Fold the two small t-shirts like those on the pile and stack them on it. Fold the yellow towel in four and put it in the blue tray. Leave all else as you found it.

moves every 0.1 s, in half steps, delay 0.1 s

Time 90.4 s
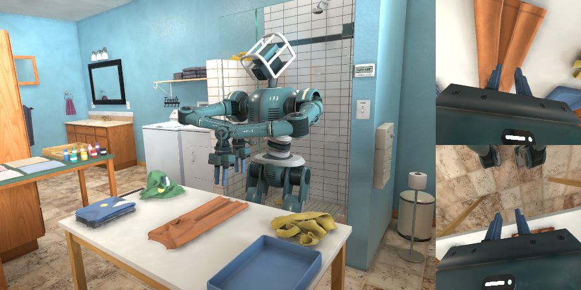C512 R523609609500600500576500435028e456535639 L497601545489598486578500437028e577541537

R491502488493500503500 L510506504498502505500
R481506480485498506500 L521510509496502510500
R474508472481498507500 L528516510494502511500
R470508469481498507500 L530516511492504512500
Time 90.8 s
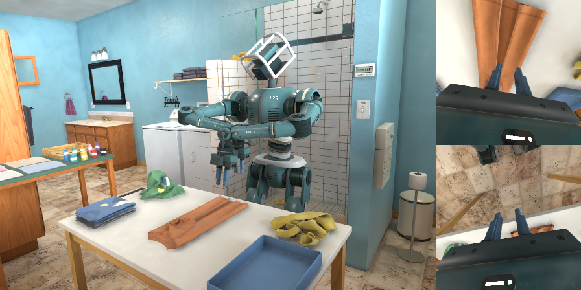C512 R521609607498600495576498435028e456535640 L499602546485598485577502436028e580542535

R466508464481498507500 L533520513492504512500
R465508462481500507500 L536520514494502511500
R463510461481500507500 L536522514494502511500
R463510461481498507500e493496514 L536522516494504511500
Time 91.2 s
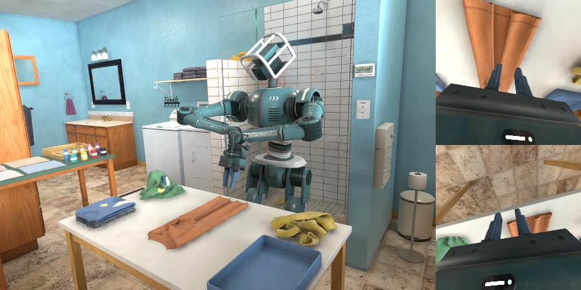C512 R514611599493598481577494437028e454536643 L506606549476595480575505435028e589544532

R463510461481498507500 L536522516494504513500
R464510458481498507500 L538520515494504513500
R465510460481498507500 L538522515494502511500
R465508462481500507500 L536520514494502511500
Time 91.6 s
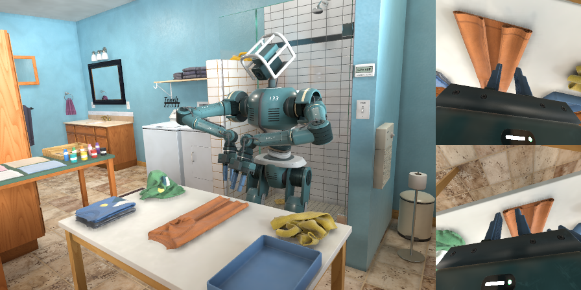C512 R506614591488594468578489439028e453536646 L514611552467591476573509432028e598548531

R467508466481500507500 L533518513494504511500e536510498
R470508469481498507500 L529516512494504511500e532506498
R476508473481498507500 L525516509494504511500e531516503
R478506478483500507500 L520514507494502511500e529514501
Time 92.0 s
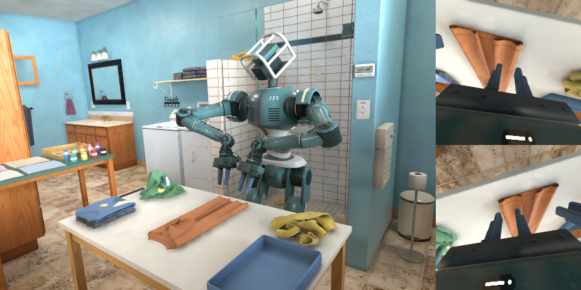C512 R499615583483588455580486441028e452539649 L521614555459587473571511430028e606551530

R488502487491500504500 L512506504e516510502
L503500503499500503500e504502500
R500500500
hold
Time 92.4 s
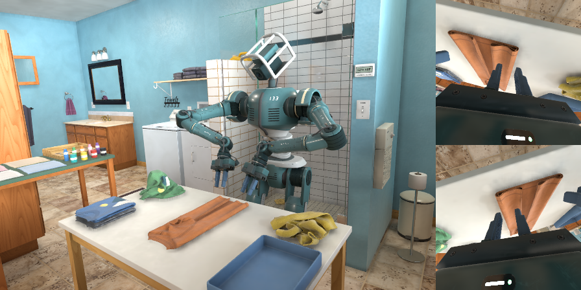C512 R496616580481584449580484443028e452540651 L524616556454584470569513429028e610553531

L500502500
R500510500 L500510500
R500520500 L501518502
R498526501 L501524502
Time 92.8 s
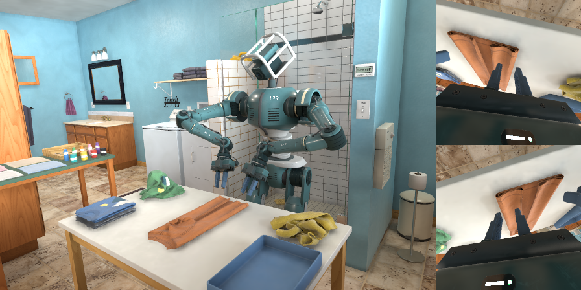C512 R496618580481584449581484443028e452541651 L524617556454584471569513429028e610553531

R498528501e504516499 L499528503
R498530501e502514499 L499530503
R499532503e504516499 L498530501500502500503
R497532503e504518500 L500530500
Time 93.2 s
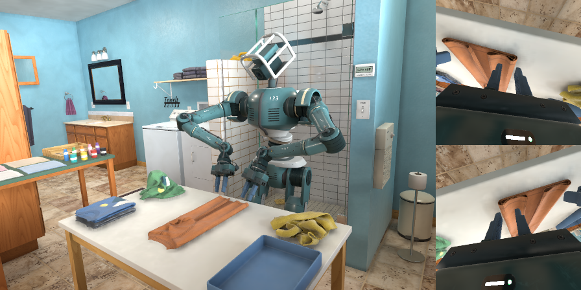C512 R496624580481584449581484443028e453544650 L524624557454584471569513429028e609556532

R498528501498500501500e504518500 L501528502
R498526501e504516500 L501524502
R500520500e504512499 L500518500
R501512502 L500512500
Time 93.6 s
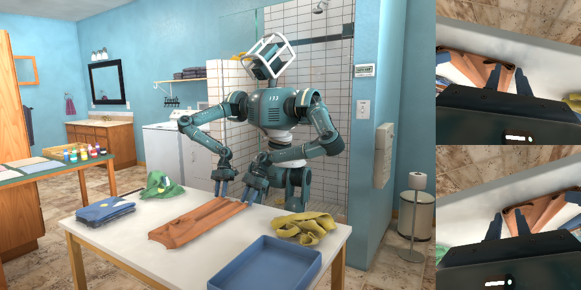C512 R495630581481583448581483443028e454548650 L524629557454584471569513429031e609559533

hold
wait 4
R497500499
hold
hold
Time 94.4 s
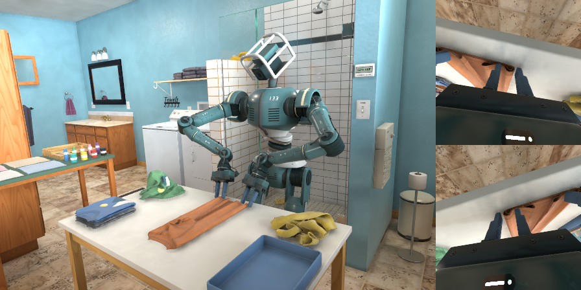C512 R495631581481583448581483443028e454549650 L524630557454584471569513429031e609560533

hold
R501502497 L498502501
R501504497500500500496 L496502501498500501494
R503504497 L497502503
R503504497500500500494 L496504501500500500489
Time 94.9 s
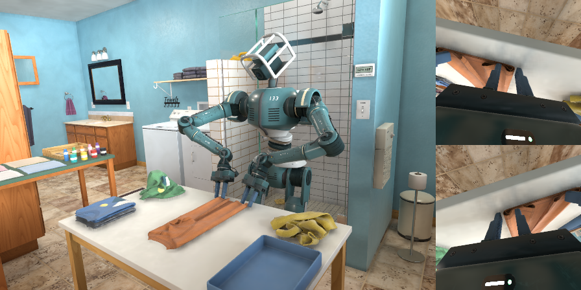C512 R495631581480583448581484443025e454549650 L524630557454583470569513429031e609560534

R505504496 L498502501
R503502497499500498494 L498502501500500500494
R505502496 L496502501
R503502497 L496500501
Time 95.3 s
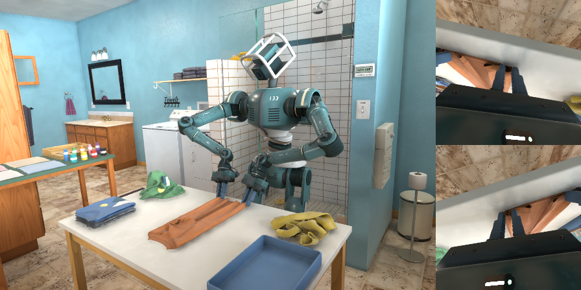C512 R496631580480583448581483443013e454550649 L523630558454583470569513429014e608561534

hold
hold
R502502499500500500493 L499502498500500500493
R502502499500500500493 L499502498500500500493
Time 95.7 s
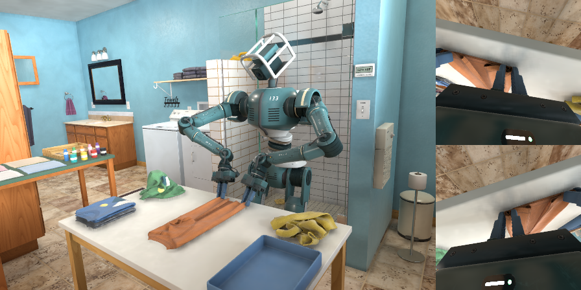C512 R496631580481583448580483443014e454550649 L523630558454583470569513429014e607561534

L500500500
hold
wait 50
R504498505507498495500 L504498505507498495500
R508494510512498491500 L508494510512498491500
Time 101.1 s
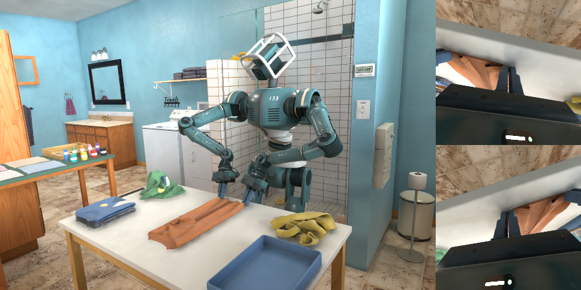C512 R496631580481583448580483443005e455550649 L523630558454583470569513429005e607561534

R510490513513498490500 L510490515515498490500
R510488515513498490500 L513490516515498490500
R513486516513498490500 L514490518513498490495
R513486516513498490500e496472495 L514488518513498490500
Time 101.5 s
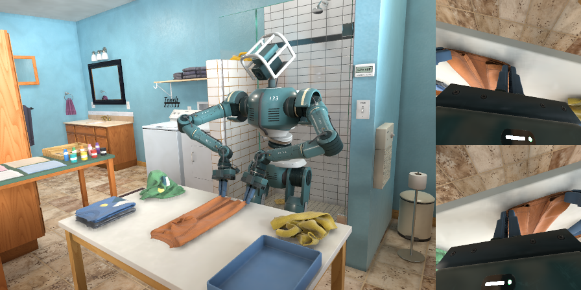C512 R498629582487589456580483443005e453546649 L525629561460589478571515431005e607559533

R514486518513498490500 L516488519515498490500
R516486519513498490500 L517488521515498490500e498484494
R517486521513498490500 L517486521513498490500
R517484521513498490500 L515484522513500490500
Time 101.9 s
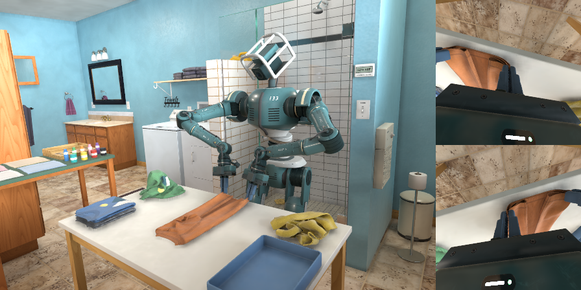C512 R501626586494593465580483442005e453541649 L528626565467594487573517434003e608556532

R517480521514498488500 L518482523514500488500
R520480522516500487500 L520480524516500487500
R520478524516500487500 L521478526516500487500
R522478528516500487500 L521478526516500487500
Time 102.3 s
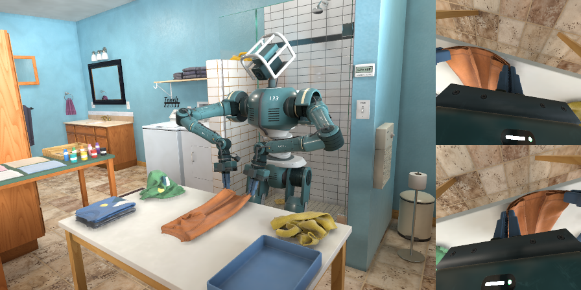C512 R505622591503597475579482441005e452537649 L532622570475597497575517436003e608553531

R523474530516500487500 L522474528516500487500
R523472530516500487500e497478503 L523472530516500487500
R523472530516500487500 L523472530516500487500
R523472530516500487500 L522472528516500487500
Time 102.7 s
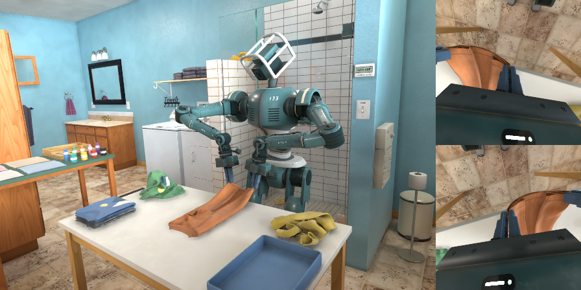C512 R510617597512598487577482438005e451533650 L537617576484598509576518438003e608551530

R522472528516498487500 L522470528516500487500
R521472526517498489500 L521470526514500488500e497484497
R521470526515500490500 L520470524514498488500
R520470524513500490500 L520472524513498488500
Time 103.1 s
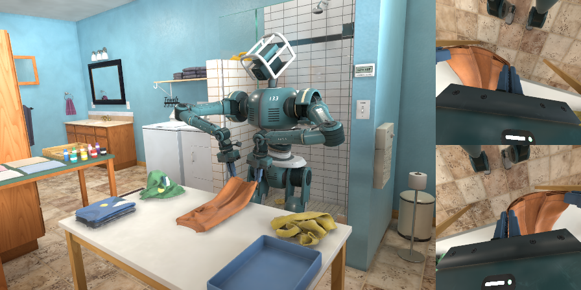C512 R515611603521598499575483437005e451531651 L542610582494598520578518439003e608549530

R519470525513500488500 L519470525513500488500
R519468525513500488500 L519468527513500490500
R519466525512500491500 L519466527513500490500
R520468524512500491500 L520468524512500491500
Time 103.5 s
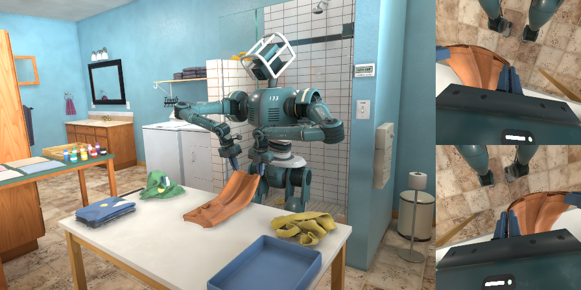C512 R519604608529595508574483435005e450529653 L546604587501595530579517442003e608547529

R520468524513500490500 L520468522511500489500
R517470521513500490500 L517468521513500488500
R515472520512500491500 L515470520513500490500
R514474518511500489500 L514474518513500490500
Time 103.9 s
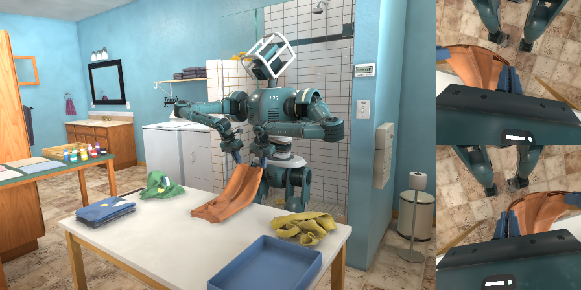C512 R523597613535592516573484433005e450527654 L550597592509592538580516443003e608545529

R513476516513500490500e500492500 L513478516513500490500
R512480513513500490500 L510480513512500491500
R507488508 L507488508
hold
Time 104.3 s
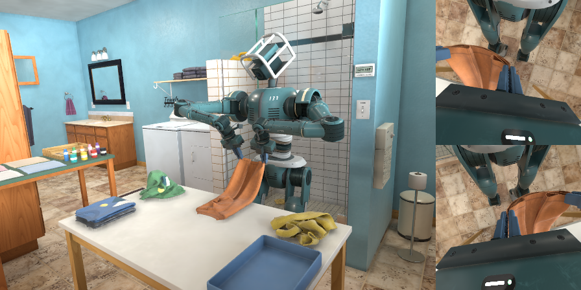C512 R526592617542588524572485432005e450526654 L553592595515588546581516444003e608545529

hold
hold
L499500498502500499500
hold
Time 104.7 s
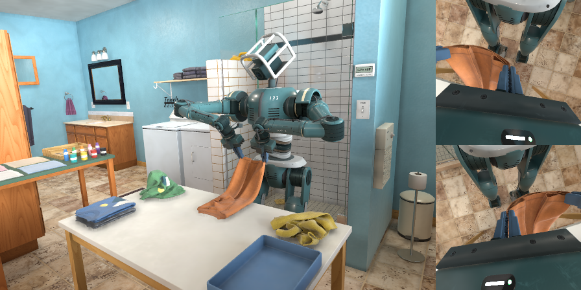C512 R526591617542587525571485432005e450526654 L553591596515587547582516444003e608545529

R504500505 L502500506
R509500512 L510502513
R515502520 L516502519
R518502523 L520500522
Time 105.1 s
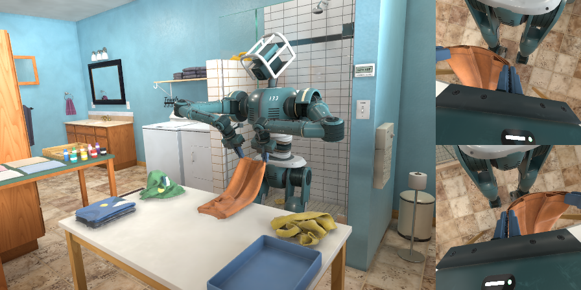C512 R527591619542587525571485432005e450526654 L554591597515587547581516444003e608545529

R517500521 L517500521
R513500516 L513500516
R505496507 L505496507
R495492493 L495492493
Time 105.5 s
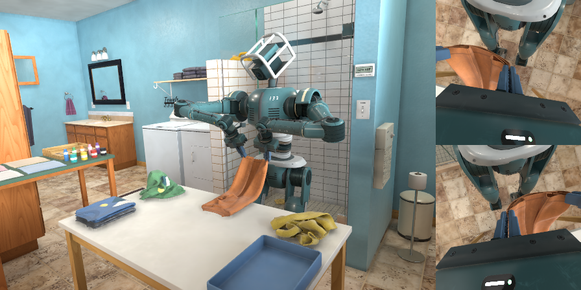C512 R531591623542587525571485432005e450527655 L558591601515587547581516444003e609546529

R485486480 L484486481
R475480469 L475480469
R470478463 L469478461
R467478460 L467478460
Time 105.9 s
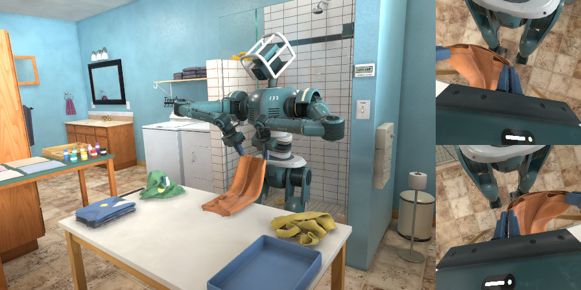C512 R527588618542587525571485432005e450526655 L554588596515587547582516444003e608544529

R469482461 L467482461e487482499
R470486463 L470488463e488482498
R470490463e504492490 L472492464
R471492464e506494487 L471492464
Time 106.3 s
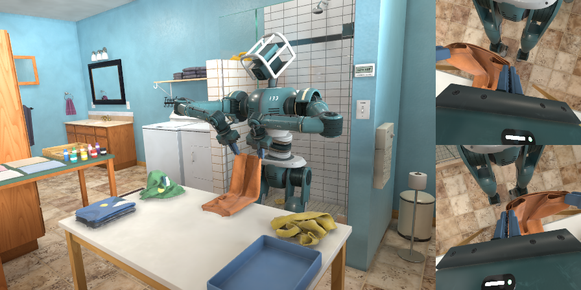C512 R520584610542587525571485432005e450524654 L547584588516587547581516444003e606541528

R470494463e503496490 L470492463
R471494464e507498484 L470494463
R472496462e505500485 L470494463
R470496463500500500500e505500485 L470496463
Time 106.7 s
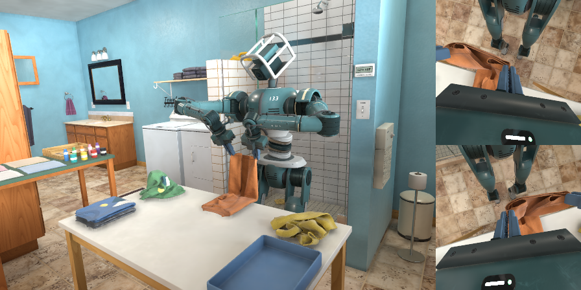C512 R514583602542587525571485432005e451523652 L541583580516587548581516444003e603539528

R469500461 L469500461498498501500
R469506461 L469506461
R468510459 L467510460
R469514461 L467516460
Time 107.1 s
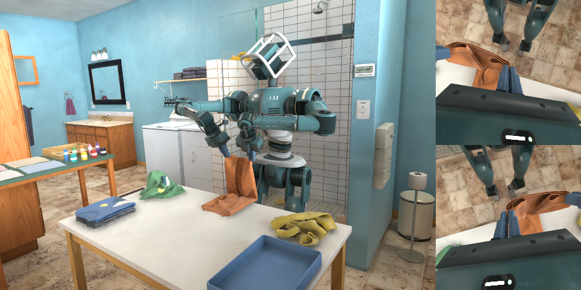C512 R507583593543587525571485432005e452524648 L534583572515587547582516445003e600539529

R467520461 L469522461
R469524461 L469524461
R469526461 L470526463
R471528464 L471526464
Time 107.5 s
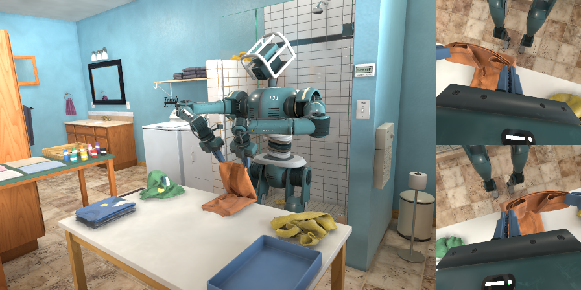C512 R500588585543587525572485432005e454527643 L527588563515587547582516445003e595540530

R474528467 L473528465
R477528468e515508472 L475528469
R477530470500500500500 L477530470
R475532471 L478534472
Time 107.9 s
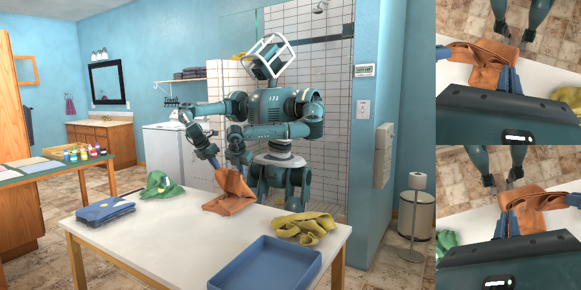C512 R494594578542587525572485432005e457530637 L521594556515587547582516445003e589543532

R479536474 L479536474
R481538475 L479538474
R482538477 L481536475
R483538479 L483536479
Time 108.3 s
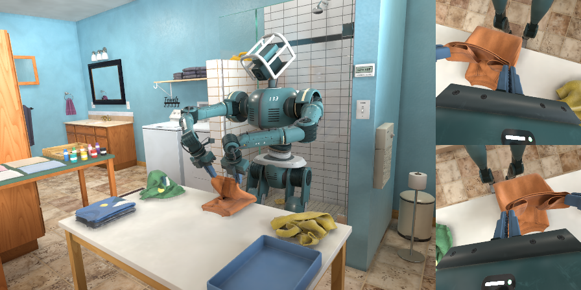C512 R490601572543587525572485432005e461535632 L517602551515587548582516445003e583546535

R484538481 L485536480e477506513
R486536482 L487536484
R487538484 L487538484
R488540486 L488540486
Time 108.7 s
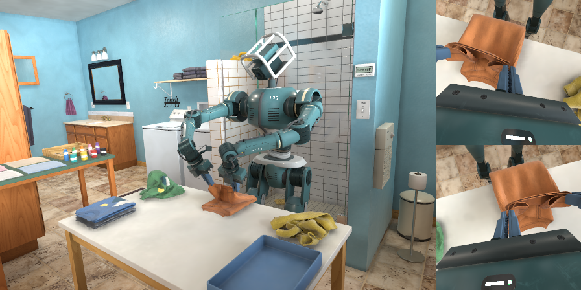C512 R487609568543587525572485432005e466540627 L514609547515587548582516445003e578548538

R488538486 L488538486
R490536487 L488534487
R491532488 L491532488
R492528490 L492528490
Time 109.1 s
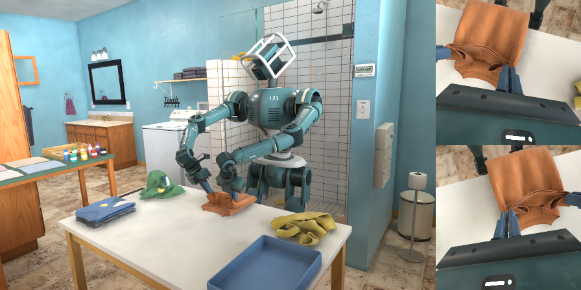C512 R484617565542587525572485432005e471545622 L511617544515587548582516445003e572551542

R495520493 L495520493
hold
L499502498
hold
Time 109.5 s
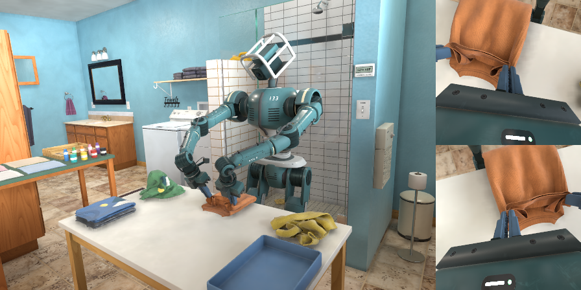C512 R483621564542587525572485432005e475548620 L511621543515587547582516445003e569553545

hold
hold
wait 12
R497504497 L499504496
R494508496 L496506495
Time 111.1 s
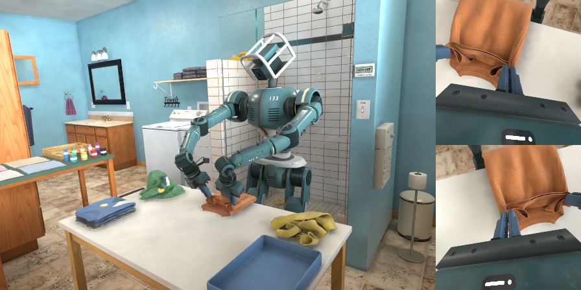C512 R483621564542587525572485432005e475548620 L510621543515587547582516445003e569553545

R493512492 L494508491
R491512493 L494510490
R493512492 L494512490
R491512493 L494510490
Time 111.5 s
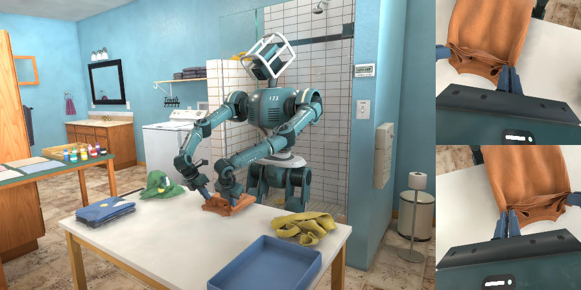C512 R482623563542587525572485432005e479550617 L509622541515587548582516445003e565553549

L495506493
L497502497497500499500
L500500500
L500500500
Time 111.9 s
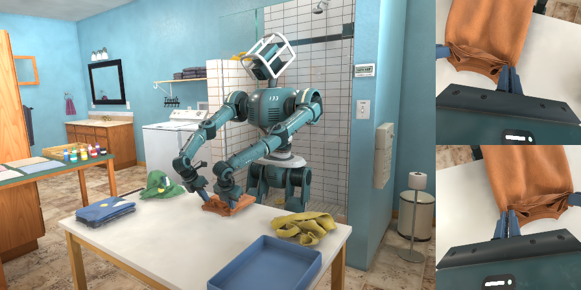C512 R481624562542587525572485432005e485552614 L509624540515587547582516445003e560553553

hold
hold
hold
Re499502498 L500498500e507502495
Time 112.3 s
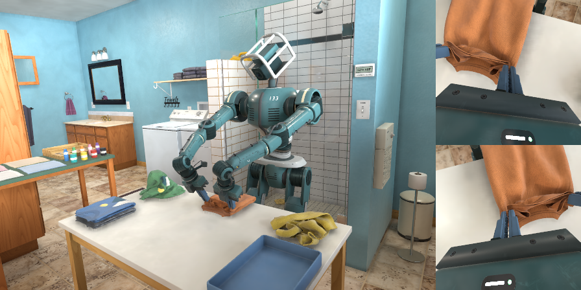C512 R481624562542587525572485432005e484552614 L509624540516587547582515445003e560553553

R499498498e486502503 Le513506484
Re474506510 Le518512475
Re468508513 Le520518475
Re471510514 Le519520477
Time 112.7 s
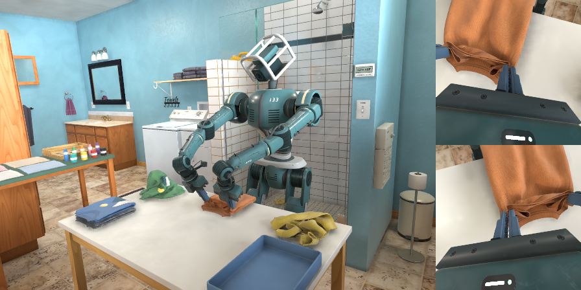C512 R481624562542587525572485432005e482553615 L509624540516587547582515445003e562555550

Re475512512 Le516520481
Re480512510 Le511518485
Re485512506 L501502502e508516488
R500502500e491508504 Le506510493
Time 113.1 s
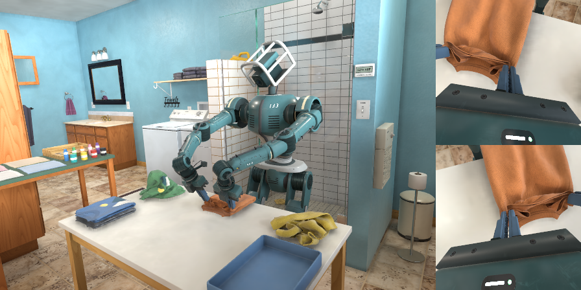C512 R481624562542587525572485432005e476555618 L509624540516587547582515445003e566559546

hold
hold
hold
R500500500 L500502500
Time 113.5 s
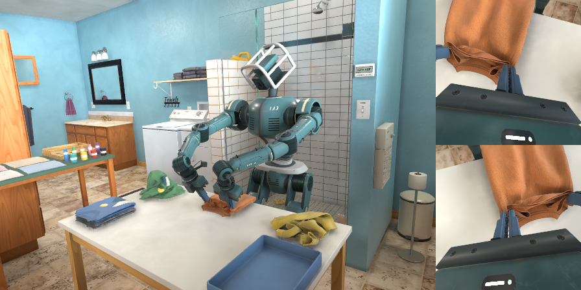C512 R481624562542587525572485432005e475556618 L509624540515587547582515445003e567560545

hold
hold
R497506497 L497504497
R493510494 L494508491
R493512494 L494510491
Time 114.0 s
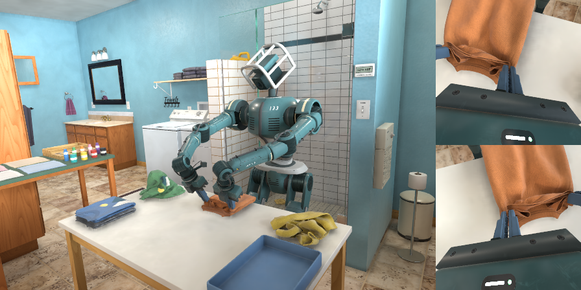C512 R480625561542587525572485432005e476556618 L508624539515587547582515445003e566560546

R494508496 L495508493
R497504497
R497502499
hold
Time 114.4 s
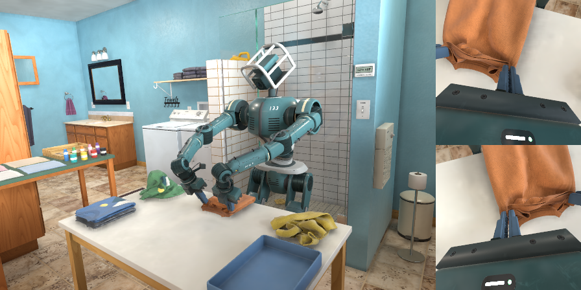C512 R479626561542587525572485432005e480558615 L507626538516587547582515445003e562561549

hold
hold
hold
L499502498
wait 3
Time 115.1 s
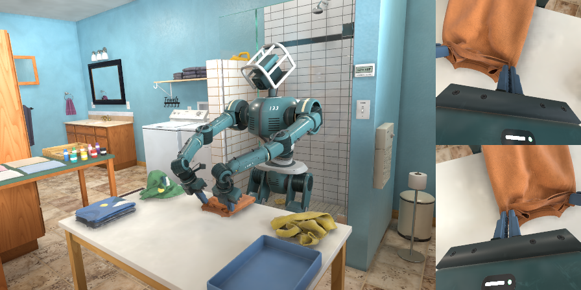C512 R479626561542587525572485432005e480558615 L507626538515587547582515445003e562561549

hold
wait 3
R498500501500500500504 L499500498500500500510
R498500501500500500511 L501498497500500500513
R496500501 L503498497
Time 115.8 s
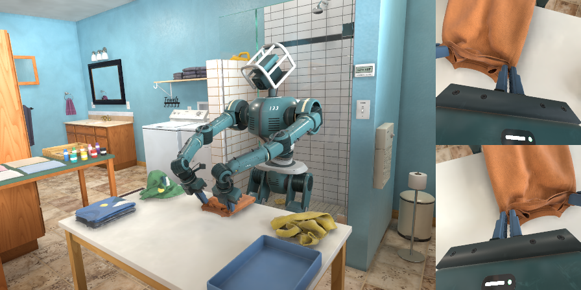C512 R479626561542587525572485432012e480558615 L507626538516587547582515445010e562561550

R496498501500500500508 L502498495500500500509
R496498501 L503498497
R496498501 L501498497
R494492502495500504500 L502494495493500505500
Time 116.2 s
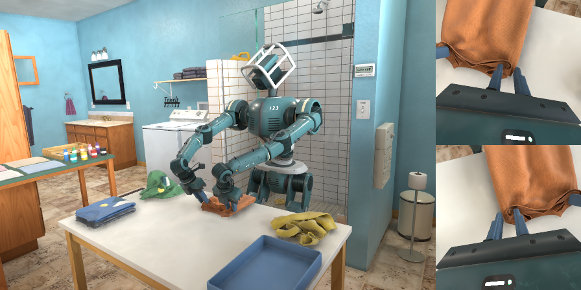C512 R478626561542587525572485432024e480558615 L508625537516587547582515445024e562560549

R497482503488500509500 L504486499489500511500
R500472506486500512500 L510474503487500512500
R504464509484500513503 L509466507486500512503
R504460509485500510500 L509462505486500512500
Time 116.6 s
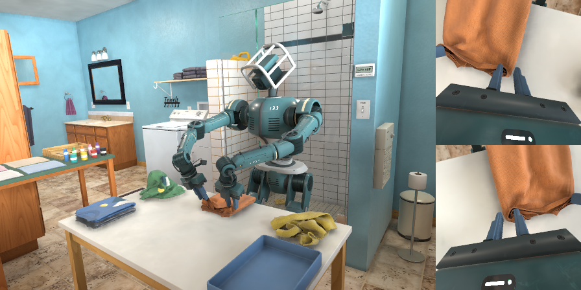C512 R478622562536592518573485433024e470553623 L509621537510591539581516443024e572559541

R504460509485500510504e461456542 L509462505486500512500e552474468
R506466509485500510500 L507468506487500512500e540474475
R503472507487500510500 L506472504487500512500
R501484504 L503484503
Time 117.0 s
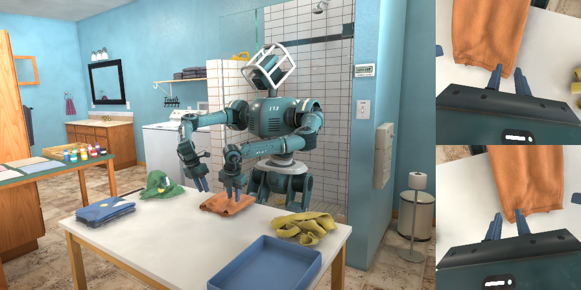C512 R479614564528596507574483435028e461544632 L511614538501596529579517442027e583554534

R501494502499500503500
R500500500
hold
R503502501 L503500503
